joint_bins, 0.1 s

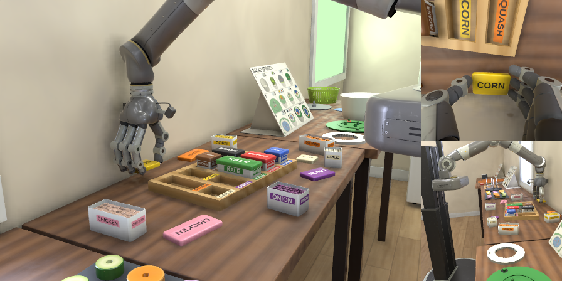R joints -17 61 -9 65 -7 64 -111, 743 155 919, 0 2 -100, -17 98 2, 82, tips 0 -54 176, 30 44 178, 0 51 178, -30 51 178. Torso joints 856. Base. Camera -97 770 1220, 67 -70 -24, -72 -69 -2

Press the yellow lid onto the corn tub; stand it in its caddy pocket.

131 122 125 132 129 129 134 113 128 128 128 128 128 128 128 128 128 128 128 128 128 128 128 128
